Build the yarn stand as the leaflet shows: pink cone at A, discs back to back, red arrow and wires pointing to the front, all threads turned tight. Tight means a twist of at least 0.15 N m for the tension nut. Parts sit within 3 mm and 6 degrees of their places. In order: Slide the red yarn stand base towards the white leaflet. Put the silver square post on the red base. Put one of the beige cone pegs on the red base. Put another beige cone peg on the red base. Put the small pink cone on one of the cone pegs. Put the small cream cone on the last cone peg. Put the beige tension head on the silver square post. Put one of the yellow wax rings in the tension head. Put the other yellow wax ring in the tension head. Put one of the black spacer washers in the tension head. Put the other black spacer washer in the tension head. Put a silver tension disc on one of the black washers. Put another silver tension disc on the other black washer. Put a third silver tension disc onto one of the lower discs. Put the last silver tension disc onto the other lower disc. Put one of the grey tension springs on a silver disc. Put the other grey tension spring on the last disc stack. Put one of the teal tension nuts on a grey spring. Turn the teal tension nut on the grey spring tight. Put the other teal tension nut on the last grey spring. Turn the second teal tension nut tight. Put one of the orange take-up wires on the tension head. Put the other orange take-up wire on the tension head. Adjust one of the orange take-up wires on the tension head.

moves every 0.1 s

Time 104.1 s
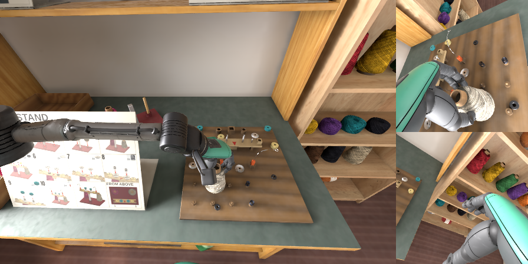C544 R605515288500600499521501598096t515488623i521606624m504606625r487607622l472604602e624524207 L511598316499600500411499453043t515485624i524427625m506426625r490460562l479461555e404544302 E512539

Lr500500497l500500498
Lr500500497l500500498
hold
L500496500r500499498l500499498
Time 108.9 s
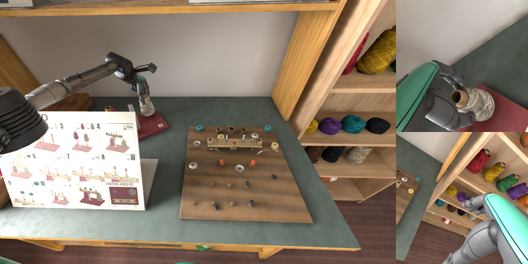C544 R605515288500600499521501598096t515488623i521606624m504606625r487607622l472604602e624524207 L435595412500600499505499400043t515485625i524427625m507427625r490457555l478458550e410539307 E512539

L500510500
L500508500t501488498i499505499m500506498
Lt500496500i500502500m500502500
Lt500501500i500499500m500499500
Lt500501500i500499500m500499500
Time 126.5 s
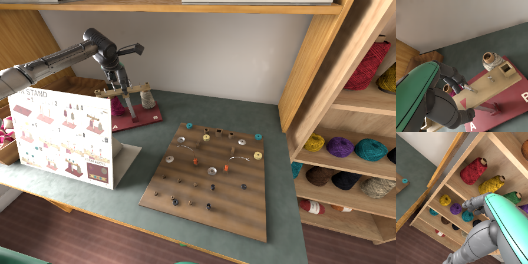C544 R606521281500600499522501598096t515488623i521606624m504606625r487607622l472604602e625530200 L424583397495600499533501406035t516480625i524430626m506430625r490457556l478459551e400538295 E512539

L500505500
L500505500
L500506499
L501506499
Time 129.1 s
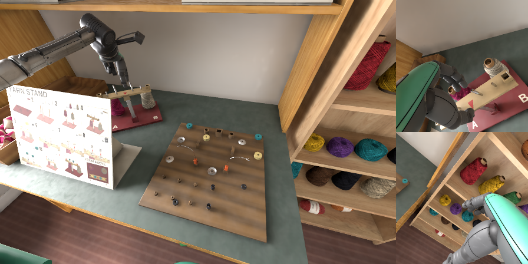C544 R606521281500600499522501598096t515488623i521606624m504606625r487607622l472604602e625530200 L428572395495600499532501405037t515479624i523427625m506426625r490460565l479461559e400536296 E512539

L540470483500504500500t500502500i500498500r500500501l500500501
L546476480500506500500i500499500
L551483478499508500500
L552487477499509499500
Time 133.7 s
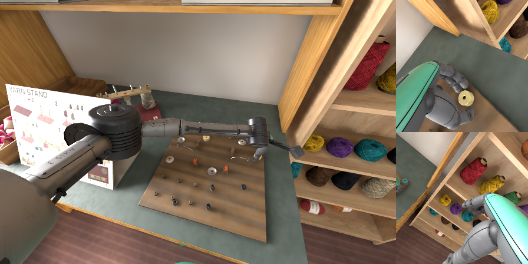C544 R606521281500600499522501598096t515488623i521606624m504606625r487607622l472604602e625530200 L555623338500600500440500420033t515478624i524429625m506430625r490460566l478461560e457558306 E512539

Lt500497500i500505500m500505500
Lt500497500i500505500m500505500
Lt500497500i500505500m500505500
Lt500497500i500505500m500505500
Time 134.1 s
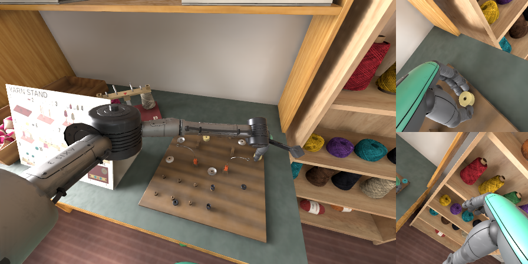C544 R606521281500600499522501598096t515488623i521606624m504606625r487607622l472604602e625530200 L555623338500600500440500420025t515475624i524434625m506435625r490460566l478461560e457558306 E512539

Lt500496500i500505500m500505500
Lt499500500i500501500m500501500
Lt500495499i499502499m500501499r500500499l500500499
Lt501490498i499504498m500503498r500500497l501500497
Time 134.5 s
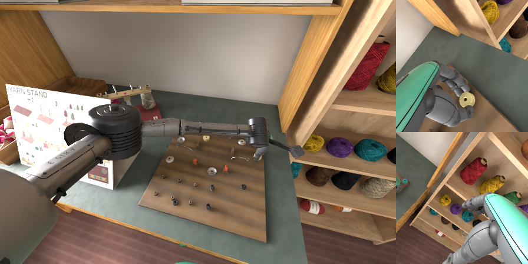C544 R606521281500600499522501598096t515488623i521606624m504606625r487607622l472604602e625530200 L555622338500600501440500420022t515475625i524437626m506437626r490460566l478461560e457558306 E512539

Lt501488497i499505498m500504498
Lr500500497
Lt501489497i499506498m499506498r500500497l501500497
Li499507498r500500497
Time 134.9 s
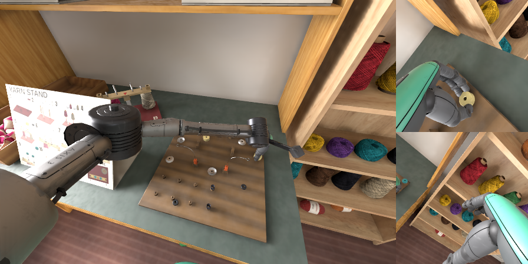C544 R606521281500600499522501598096t515488623i521606624m504606625r487607622l472604602e625530200 L555623338500600500440500420020t515472624i524437625m506437625r490460562l479461557e457558306 E512539

Lr500500497
Lr500500497l500500498
L500498500
L500494500m500504499r500499497l500500498
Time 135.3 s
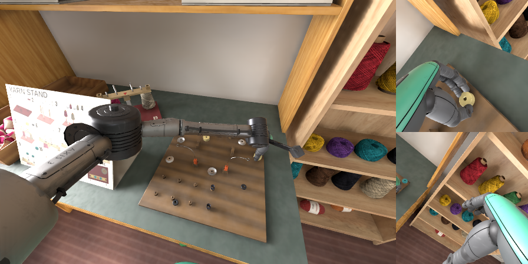C544 R606521281500600499522501598096t515488623i521606624m504606625r487607622l472604602e625530200 L555622338500600500440500420020t515473624i523437625m506438625r491460559l479461554e457558306 E512539

L498487501
L491479503
L482472506500499500500m500505498r499499499l500499499e480485506
L469468510500498500500e469481507
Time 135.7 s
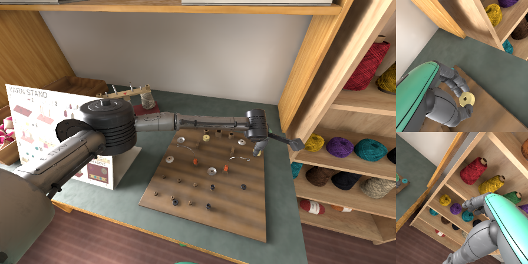C544 R606521281500600499522501598096t515488623i521606624m504606625r487607622l472604602e624530200 L552615339500600501441501420020t515473624i523437625m506438625r490459557l479460552e453554308 E512539

L459466514500497500500e461481505
L452468517499495500500r500498499l500499499e456484502
L449470517499493500500e457484499
L448473517499491501500
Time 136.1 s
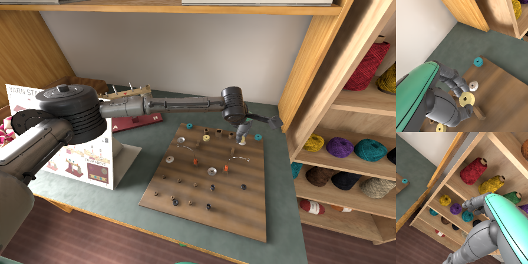C544 R606521281500600499522501598096t515488623i521606624m504606625r487607622l472604602e625531201 L535603345500600501446501416020t515473624i523437625m506438625r490458556l478459551e436548309 E512539

L448473518500490501500
L447475518500489501500
L446476518500488500500
L445477518499487500500e464487488
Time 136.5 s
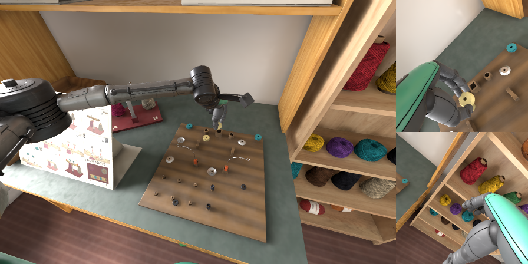C544 R606521281500600499522501598096t515488623i521606624m504606625r487607622l472604602e625531201 L516594352500600501457501410020t515473624i523437625m506438625r490457556l478459551e421543306 E512539

L445478518499486500500e467487487
L446479518499485501500e470489486
L446479518500485501500e474491486
L446480518500485500500e475492485
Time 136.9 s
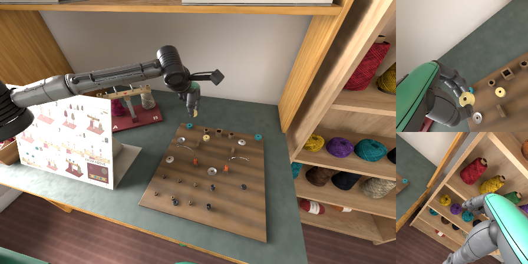C544 R606521281500600500522500598096t515488623i521606624m504606625r487607622l472604602e625530200 L492584360500600500478500402020t515473624i523437625m506438625r490457556l478459551e408539301 E512539

L445481518500485500500e477493485
L445481518500485500500e479494485
L444482518499485501500e482494486
L445483519500485501500e483495486
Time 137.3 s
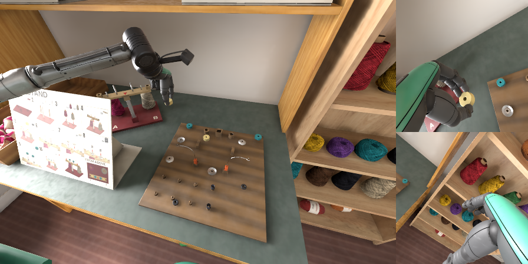C544 R606521281500600499522501598096t515488623i521606624m504606625r487607622l472604602e625530200 L470577368500600500498500400020t515473624i523437625m506438625r490457556l478459551e399536294 E512539

L445484519500486500500e485495487
L445485518500487500500
L443485518500487500500
L443487519500488501500
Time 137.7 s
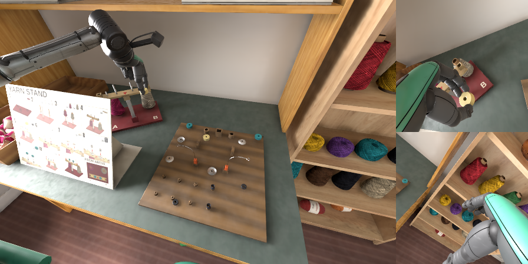C544 R606521281500600499522501598096t515488623i521606624m504606625r487607622l472604602e624530200 L448570375500600500517500401020t515473624i523437625m506438625r490457556l478459551e393534289 E512539

L443490519500489501500
L444492519500490500500
L443495518500491500500e494497493
L445500518500494500500e496497495
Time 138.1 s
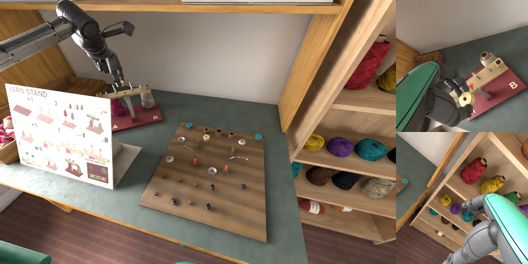C544 R606521281500600499522501598096t515488623i521606624m504606625r487607622l472604602e624530200 L426567383500600499531499405020t515473624i523437625m506438625r490457556l478459551e391534287 E512539

L449505517501496501500
L459514514
L472519509
L485520505
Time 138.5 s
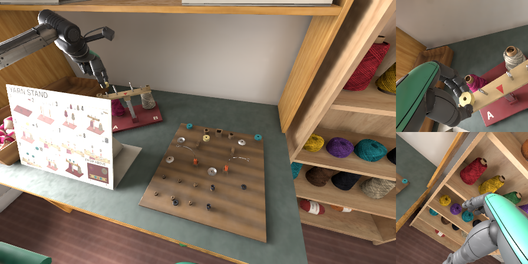C544 R606521281500600500522500598096t515488623i521606624m504606625r487607622l472604602e625531201 L409572389499600499534500406020t515473624i523437625m506438625r490457556l478459551e390535286 E512539

L494515502
L498509500
L500502500t500489498i499506499l500499500
hold
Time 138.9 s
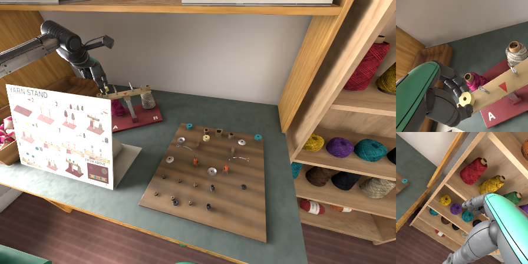C544 R606521281500600499522501598096t515488623i521606624m504606625r487607622l472604602e625531201 L407576390499600500534500406020t515473624i523437625m506438625r490457556l478459551e389537285 E512539

hold
hold
hold
L499500501
L499501502
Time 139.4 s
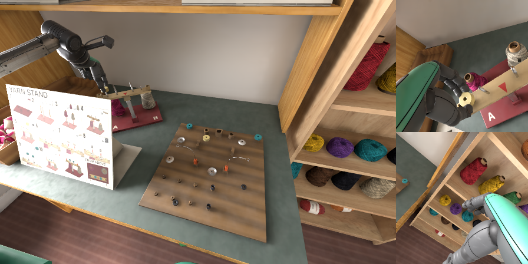C544 R606521281500600499522501598096t515488623i521606624m504606625r487607622l472604602e625531201 L407576390499600500534500406020t515473624i523437626m506438625r490457556l478458551e390537286 E512539

L499503501
L500504500
L500504500
L500503500
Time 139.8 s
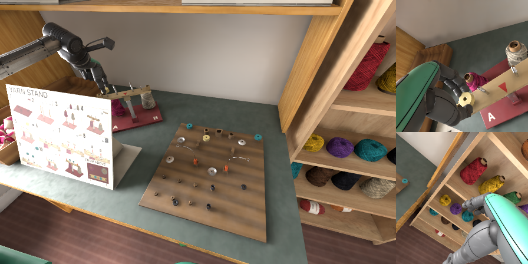C544 R606521281500600499522501598096t515488623i521606624m504606625r487607622l472604602e625531201 L407578390499600500534500406020t515473624i523437626m506438625r490457556l478458551e390537286 E512539

L500503500
L500504500
L500505500
L500505500
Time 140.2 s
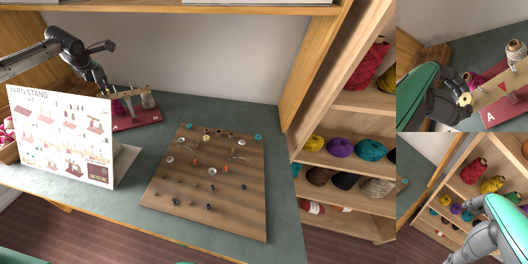C544 R606521281500600499522501598096t515488623i521606624m504606625r487607622l472604602e625531201 L407579390499600500534500406020t515473624i523437626m506438625r490457556l478458551e390537286 E512539

L500505500
L500506500
L500506499
L500506499
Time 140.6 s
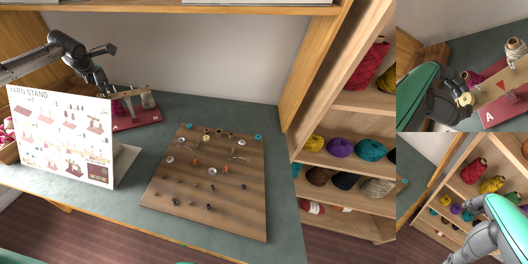C544 R606521281500600499522501598096t515488623i521606624m504606625r487607622l472604602e625531201 L407582390499600500534500406020t515473624i523437626m506438625r490457556l478458551e390538286 E512539

L500504500
L500502500
hold
hold
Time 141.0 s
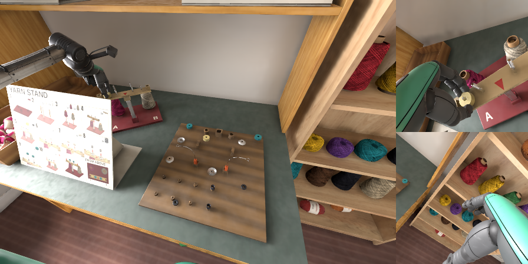C544 R606521281500600499522501598096t515488623i521606624m504606625r487607622l472604602e625531201 L407583390499600500534500406020t515473624i523437626m506438625r490457556l478458551e390538285 E512539

Lt501492498i500504499m500503499
Lt500498500i500501500m500501500
Lt500501500i500499500m500499500
Lt500502500i500498500m500499500
Lt500502500i500498500m500498500
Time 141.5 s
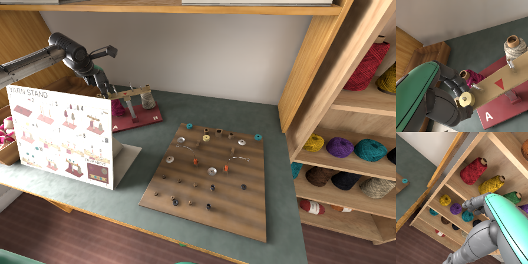C544 R606521281500600499522501598096t515488623i521606624m504606625r487607622l472604602e625531201 L407583390499600500534500406023t514475625i524436626m506437626r490457556l478458551e390538285 E512539

Lt500502500i500497500m500497500
Lt500506500i500492500m500492500r500501502l500501501
Lt500505500m500492500r500503503l501502505
Lt501503500r500502506l500501503
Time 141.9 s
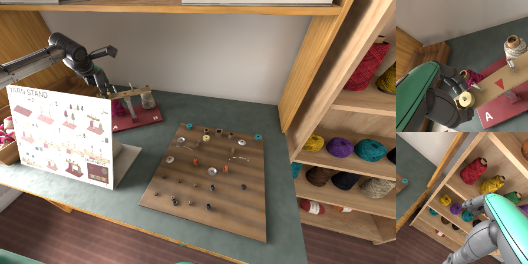C544 R606521281500600499522501598096t515488623i521606624m504606625r487607622l472604602e625531201 L407583390499600500534500406034t514479625i524429626m506430626r490459558l478459552e390538285 E512539

Lr500501504l501502506
hold
Lr500500502
L500498500t500501500i500498500m500498500r500500502l500500502
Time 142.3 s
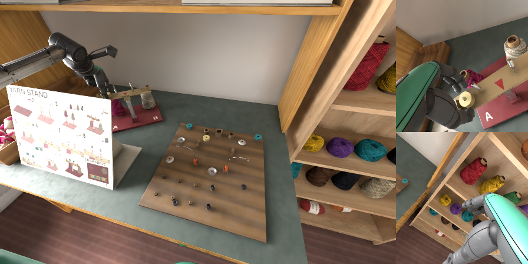C544 R606521281500600499522501598096t515488623i521606624m504606625r487607622l472604602e625531201 L407583390499600500534500406037t515480625i524427626m506428626r490460562l479461558e390538285 E512539

L500492500r500500502
L501484500r500500502
L504473499r500500502
L509467497500501500500r500500502
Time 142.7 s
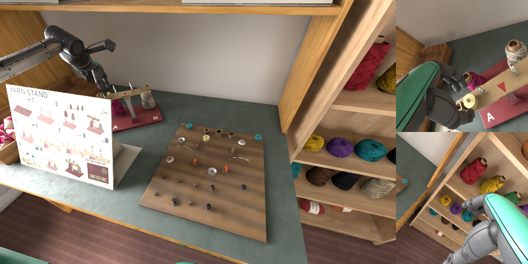C544 R606521281500600499522501598096t515488623i521606624m504606625r487607622l472604602e625531201 L407577390499600500534500406040t515481625i524426626m506426626r490460565l478461559e390537286 E512539

L517468495500504500500
L526475494500508500500e501491501
L536485492500514500500
L543494489500519500500
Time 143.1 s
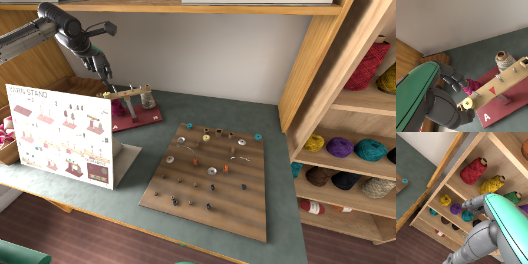C544 R606521281500600499522501598096t515488623i521606624m504606625r487607622l472604602e625530200 L417567388499600501524501403040t515481625i524425626m506426626r490460566l478461559e390534286 E512539

L545503488500524500500
L544509489500526500500
L541513490499526500500
L538514490499526500500
